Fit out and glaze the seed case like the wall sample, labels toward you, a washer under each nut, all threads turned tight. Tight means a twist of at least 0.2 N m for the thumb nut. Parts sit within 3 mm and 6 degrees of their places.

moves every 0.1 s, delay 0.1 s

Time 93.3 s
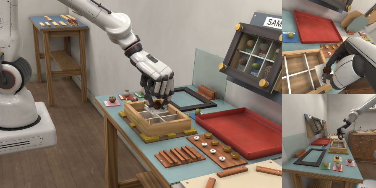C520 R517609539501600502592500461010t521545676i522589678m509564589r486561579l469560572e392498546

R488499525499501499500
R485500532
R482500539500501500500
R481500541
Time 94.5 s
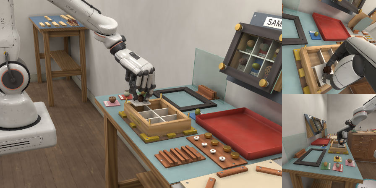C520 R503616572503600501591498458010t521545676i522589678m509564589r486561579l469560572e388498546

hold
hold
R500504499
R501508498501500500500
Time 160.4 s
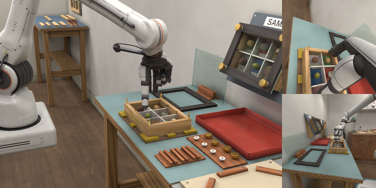C520 R510608555499600502519498598136t521484675i534649677m509649678r486557594l469555584e418503540

R500496500500507500500t500515501i500487501m500487500
R500494501500511500500i500488500m500487500
R501492501500515499500i500489500m500487501
R502492501500517499500i500489500m500488501
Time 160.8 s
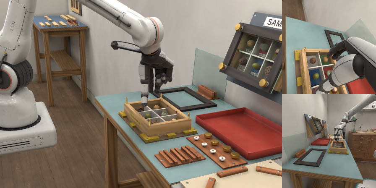C520 R511607556499600502531498595112t522501680i534634678m509634678r486557594l469555584e415502540

R502491501500517500500t500501498i500489500m500488500
R501491501500517500500t500507500i500489500m500488500
R501491501500516499500t500512500i500489500m500488500
R501493501499513499500t500512500i500489500m500488500
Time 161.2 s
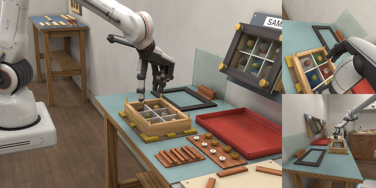C520 R512603556499600503555498583093t522505677i533620678m509618678r486557594l469555584e407500542

R501494501499512500500t500511500i500488500m500488500
R501494501500512499500t500511500i500488500m500487500
R501493501500513499500t500511500i500488500m500487500
R501491501499514500500t500510500i500487500m500487500
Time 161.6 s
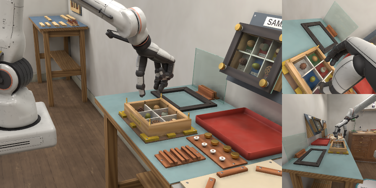C520 R513601557500600502571498571063t522519677i534605678m509602678r486557594l469555584e400499544

R501492502499515500500t500510500i500487500m500487500
R502493501500514499500t500511500i500487500m500488500
R501493501500512499500t500511500i500494500m500494500
R501494501499512500500t500512500i500494500m500496500
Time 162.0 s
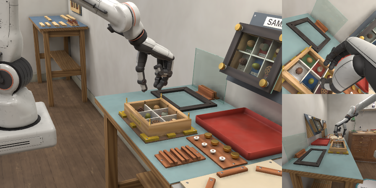C520 R514598557500600502585498553034t522532677i534589678m509586678r486557594l469555584e393498545

R501493501499513500500t500512500i500496500
R501493501499514500500t500508500i500498500
R501492501500516500500t500503499i500496499m500498499r500500499l501500499
R502492501500515500500t500502500i500499500m500500499r500499500l501500500
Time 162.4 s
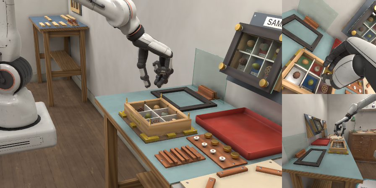C520 R514595558500600501594499535019t522545677i534585678m509584678r486557594l469555584e388498546

R502493501499513499500t500502499i500499499m500499499
R501494501499511499500t500506499i500498499m500498499r500500499l500500499
R501494501500512500500t499502500i500501500m500501500r500501500l500500501
R501493501500514501500t500501500i500500501m500501500l500500501
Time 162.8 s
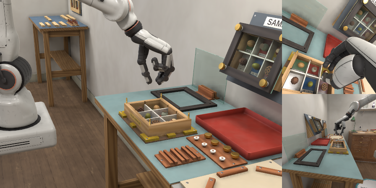C520 R515592558501600501599499515013t522548676i534582677m509582677r486557593l470555584e384498546

R502492501499516500500t500503499i499498500m500499500r500500498l500500498
R502491501499518500500t501508498i499496499m500496499r500500496l501501496
R502491502499518500500t500500501i500501500m500501501r500500501l501500500
R502492502499516500500
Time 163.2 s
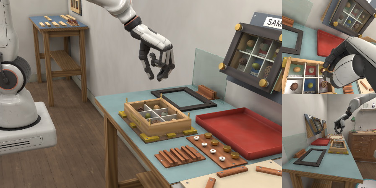C520 R516589558501600501599499490006t522553675i533580677m509581677r486557591l470556582e383498545

R502493501500514500500m500503501l500500503
R502495500500511500500r500500501l500500501
R501497500499507500500
hold
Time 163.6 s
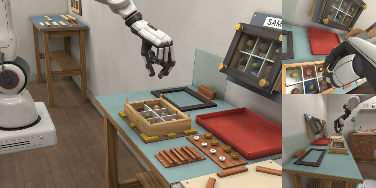C520 R517586559501600501596499471014t522549677i533584678m509584678r486557594l470556585e384498545

hold
hold
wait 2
B500506500
B499517500
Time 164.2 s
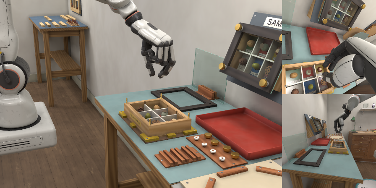C520 R517586559501600500595499470014t522549677i533584678m509584678r486557594l470556585e385498545

B499529500
R498499502500500500500 B498539499
B498547499
B498554499
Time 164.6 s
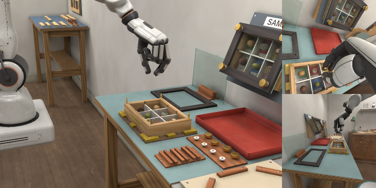C520 R513586569501600501595499470014t522549677i533584678m509584678r486557594l470556585e380498555

B498560500
B497564500
B497566499
B497565499
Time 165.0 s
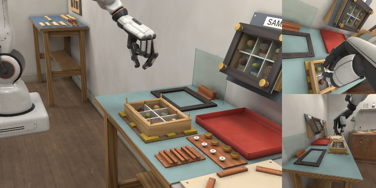C520 R502586592501600501595499469014t522549677i533584678m509584678r486557594l470556585e369498579

B497562499
B497558500
B498552500
B498545499
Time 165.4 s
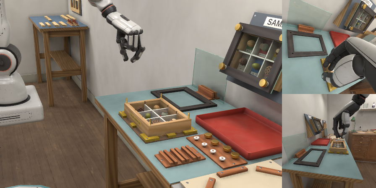C520 R490586617501600500595499469014t522549677i533584678m509584678r486557594l470556585e357498604

B498536499
B499526500
B499516500
hold
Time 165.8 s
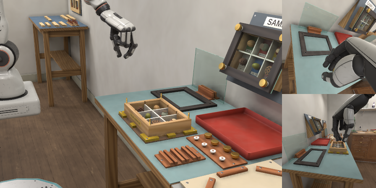C520 R483586632501600500595499469014t522549677i533584678m509584678r486557594l470556585e350498619

hold
hold
hold
hold
